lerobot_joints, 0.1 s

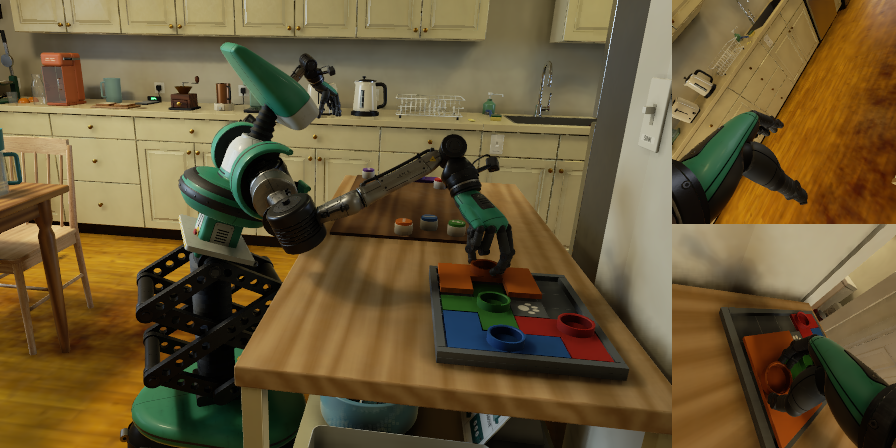R joints 136 100 -90 94 51 -100 59, 417 -680 915, -2 -2 -100, 21 -98 1, 46, tips 16 14 124, 24 76 125, 6 75 125, -10 43 56, -22 42 51. L joints 114 77 -44 91 66 -109 29, 510 510 1057, 0 0 -100, -87 -49 0, 96, tips 15 12 123, 21 -106 124, 4 -106 125, -12 -107 122, -28 -104 102. Torso joints 87. Base. Camera -160 -1423 1284, 33 89 -32, 94 -34 2
{"right_j1.pos": 136.3, "right_j2.pos": 99.7, "right_j3.pos": -90.2, "right_j4.pos": 93.7, "right_j5.pos": 50.5, "right_j6.pos": -100.2, "right_j7.pos": 59.2, "right_grip.pos": 48, "right_thumb_x.pos": 15.6, "right_thumb_y.pos": 14.3, "right_thumb_z.pos": 124.4, "right_index_x.pos": 23.7, "right_index_y.pos": 76.3, "right_index_z.pos": 125.3, "right_middle_x.pos": 6.2, "right_middle_y.pos": 75.0, "right_middle_z.pos": 125.5, "right_ring_x.pos": -10.3, "right_ring_y.pos": 42.9, "right_ring_z.pos": 56.0, "right_little_x.pos": -22.2, "right_little_y.pos": 42.2, "right_little_z.pos": 50.7, "left_j1.pos": 114.0, "left_j2.pos": 76.8, "left_j3.pos": -44.2, "left_j4.pos": 90.9, "left_j5.pos": 65.7, "left_j6.pos": -108.6, "left_j7.pos": 29.1, "left_grip.pos": 100, "left_thumb_x.pos": 15.1, "left_thumb_y.pos": 12.0, "left_thumb_z.pos": 123.1, "left_index_x.pos": 21.1, "left_index_y.pos": -105.7, "left_index_z.pos": 124.2, "left_middle_x.pos": 4.0, "left_middle_y.pos": -106.2, "left_middle_z.pos": 125.3, "left_ring_x.pos": -12.5, "left_ring_y.pos": -106.9, "left_ring_z.pos": 121.5, "left_little_x.pos": -28.1, "left_little_y.pos": -104.4, "left_little_z.pos": 102.2, "t1.pos": 87.5, "forward.pos": 0.0, "left.pos": 0.0, "turn_left.pos": 0.0}

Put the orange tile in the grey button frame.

{"right_j1.pos": 137.8, "right_j2.pos": 100.3, "right_j3.pos": -92.4, "right_j4.pos": 94.2, "right_j5.pos": 50.3, "right_j6.pos": -99.5, "right_j7.pos": 59.7, "right_grip.pos": 33, "right_thumb_x.pos": 16.9, "right_thumb_y.pos": 35.8, "right_thumb_z.pos": 120.7, "right_index_x.pos": 22.7, "right_index_y.pos": 65.0, "right_index_z.pos": 123.4, "right_middle_x.pos": 5.6, "right_middle_y.pos": 64.1, "right_middle_z.pos": 122.4, "right_ring_x.pos": -10.7, "right_ring_y.pos": 42.4, "right_ring_z.pos": 55.8, "right_little_x.pos": -21.8, "right_little_y.pos": 42.2, "right_little_z.pos": 50.5, "left_j1.pos": 114.1, "left_j2.pos": 76.7, "left_j3.pos": -44.1, "left_j4.pos": 90.8, "left_j5.pos": 65.6, "left_j6.pos": -108.8, "left_j7.pos": 29.0, "left_grip.pos": 100, "left_thumb_x.pos": 15.1, "left_thumb_y.pos": 12.0, "left_thumb_z.pos": 123.1, "left_index_x.pos": 21.1, "left_index_y.pos": -105.7, "left_index_z.pos": 124.2, "left_middle_x.pos": 4.0, "left_middle_y.pos": -106.2, "left_middle_z.pos": 125.3, "left_ring_x.pos": -12.5, "left_ring_y.pos": -106.9, "left_ring_z.pos": 121.5, "left_little_x.pos": -28.1, "left_little_y.pos": -104.4, "left_little_z.pos": 102.2, "t1.pos": 86.8, "forward.pos": 0.0, "left.pos": 0.0, "turn_left.pos": 0.0}
